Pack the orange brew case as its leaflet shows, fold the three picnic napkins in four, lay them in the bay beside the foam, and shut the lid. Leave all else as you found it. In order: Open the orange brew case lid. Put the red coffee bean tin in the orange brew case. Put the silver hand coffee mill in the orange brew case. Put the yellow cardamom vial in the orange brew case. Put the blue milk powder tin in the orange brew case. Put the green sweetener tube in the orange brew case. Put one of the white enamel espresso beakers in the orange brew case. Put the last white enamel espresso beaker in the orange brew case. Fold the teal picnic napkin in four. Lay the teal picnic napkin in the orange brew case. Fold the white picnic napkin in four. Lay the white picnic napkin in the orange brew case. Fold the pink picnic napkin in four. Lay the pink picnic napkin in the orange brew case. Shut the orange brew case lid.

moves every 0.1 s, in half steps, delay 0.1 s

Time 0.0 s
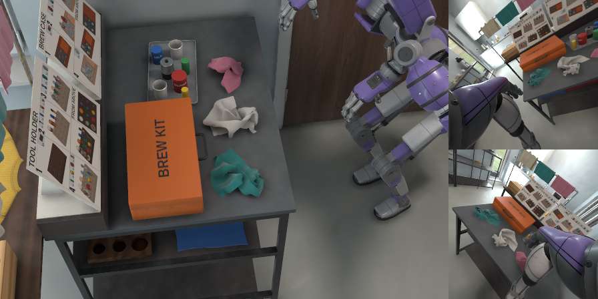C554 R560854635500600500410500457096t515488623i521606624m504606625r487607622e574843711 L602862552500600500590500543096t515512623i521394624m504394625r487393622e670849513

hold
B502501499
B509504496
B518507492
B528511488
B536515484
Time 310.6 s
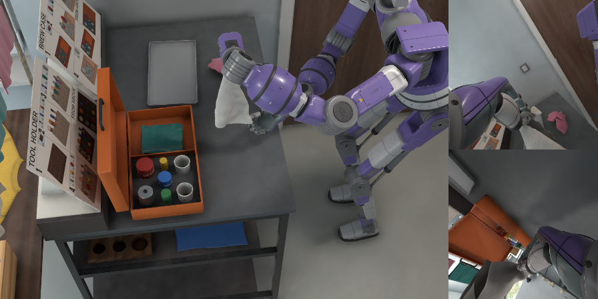C554 R518899568430447452457585470000t514540625i517549625m503548626r487547622e601899659 L506827571494591540515541410000t516465623i523451625m504455624r487453622e573823511

hold
hold
hold
hold
R502486513501500490500 L502502483
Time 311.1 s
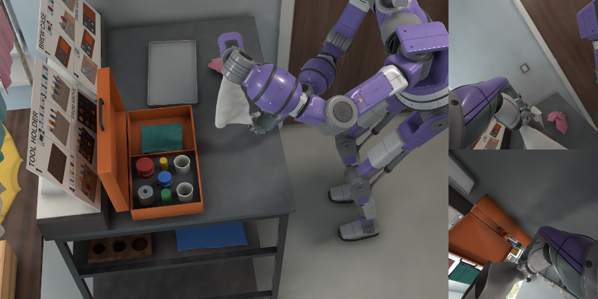C554 R518899568430447452457585470000t514540625i517549625m503548626r487547622e601899659 L506827571494591540515541410000t516465623i523451625m504455624r487453622e573823511

R504474525504498479500 L502502466501502501500
R507468531505496472500 L503504456503502500500
R508470529506494470500 L503504459503502500500
R508468529508494471500 L503504459503502500500
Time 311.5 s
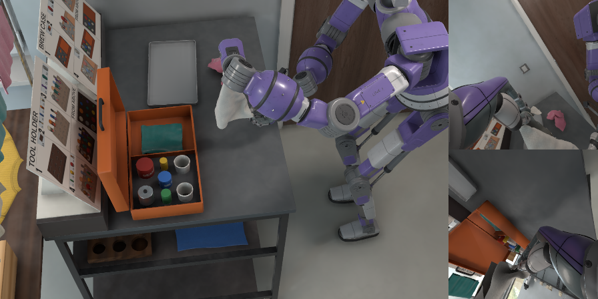C554 R519894574423462449473592472000t513540625i517549625m503547626r487547621e593895670 L507827563494591542514542410000t516465623i523451625m504455624r487453622e575824510

R507468531506494473500 L503502456501504501500
R507468528505496472500 L504504457
R505466530505496472500 L503506459503502500500
R502458532503496470500 L503518462504504498500
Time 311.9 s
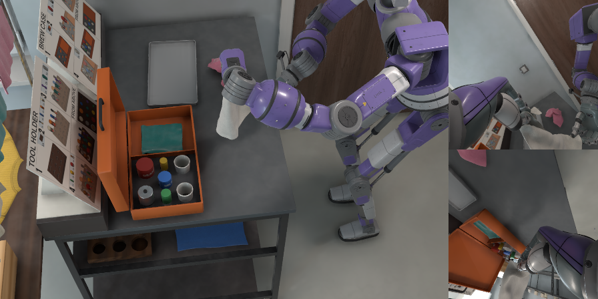C554 R520888580419480445493597476000t513540625i517549625m503547626r487547621e583889678 L507828554494590544512544411000t516465623i523451625m504455624r487453622e576824508

R500452535502496469500 L503534462503506500500e505508494
R496444537500498467500 L502542463503506500500e504512496
R496442537500498467500 L502544463504506501500e504514496
R498440534500496467500 L503544465506506500500
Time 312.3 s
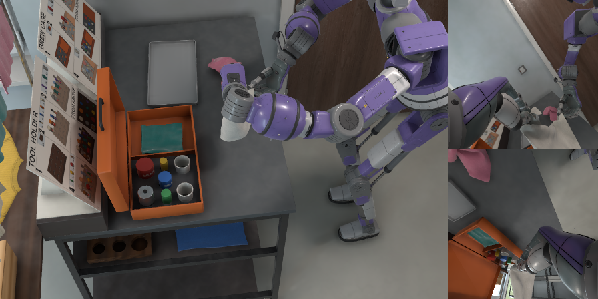C554 R520878588418499443515596476000t513540625i517549625m503547626r487547621e574881683 L508836547496588546508547412000t516465623i523451625m504455624r487453622e577827507

R496442537502496466500 L503542462506506500500
R496442537502498466500 L503542465503506500500
R493442534500498467500 L502544469503506500500
R488442522499500472500 L501550490503504500500
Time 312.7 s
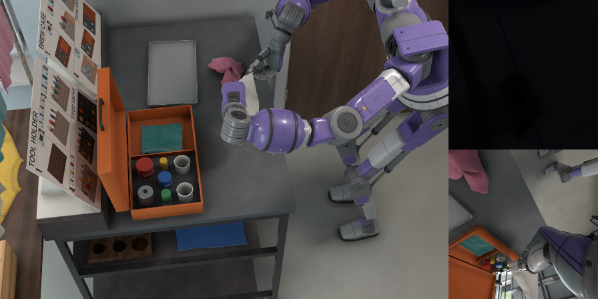C554 R520867595422519441538590478000t515541625i517551625m503547625r487547621e566871686 L509844540498587550505550413000t516465623i523451625m504455624r487453622e576830508

R482440511498502476500e464464480 L499558513504502498500
R480442503498502476500 L498558528503500500500
R480442503498502476500 L497556530504500501500
R482442505499504477500 L500558530504500501500
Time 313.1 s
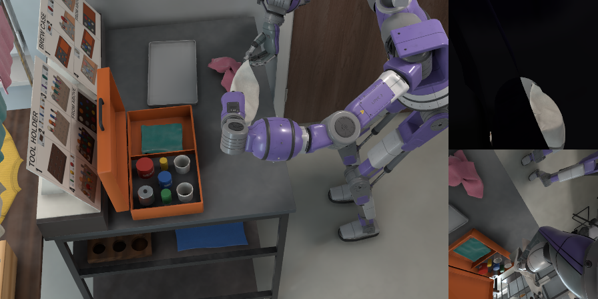C554 R516856597425531441553582477000t515541625i517551626m503547625r487547621e558863682 L508856544498585552504552415000t516465623i523451625m504455624r487453622e577837509

R480442503498504479500 L500560530504500501500
R482444502498502479500 L498558528504500501500
R482442505498502479500 L497558530
R482444505498502479500 L497558530503500500500e502526510
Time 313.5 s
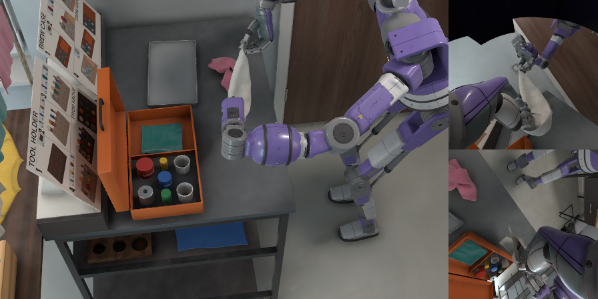C554 R513845597430542442564572475000t515541625i517551626m503547625r487547621e552854677 L508868550498584554504554416000t516465623i523451625m504455624r487453622e578844510

R480444503499502477500e474444481 L500560530506500500500e500526511
R482444502499502477500e476434491 L500560530
R484448502499502480500e480436498 L498552526504500501500
R489466503500502489500e489458500 L498536517
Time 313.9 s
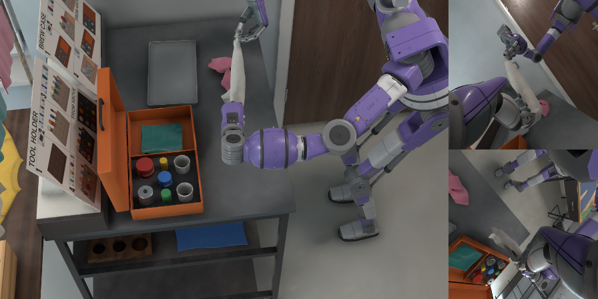C554 R510833598437552443575561474000t515541625i517552626m503547625r487547621e547841674 L508880556498582557503557418000t516465623i523451625m504455624r487453622e578850513

hold
hold
hold
hold
